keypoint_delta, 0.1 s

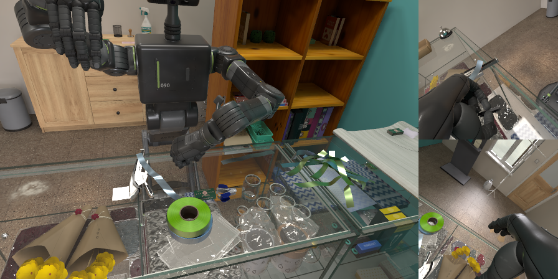R -196 139 472, 0 100 0, 26 0 -96, 96, tips 15 -12 123, 21 106 124, 4 106 125, -13 107 122, -28 104 102. L -32 479 592, -1 97 26, 100 0 5, 0, tips 17 -36 106, 19 -53 108, 6 -44 71, -10 -41 62, -21 -39 57. Camera 504, 4 56 83, 100 -8 0

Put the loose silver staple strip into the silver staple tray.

R500500500 L500498500500499500500499500t501499500i501502500m500500501r500501501l500500500
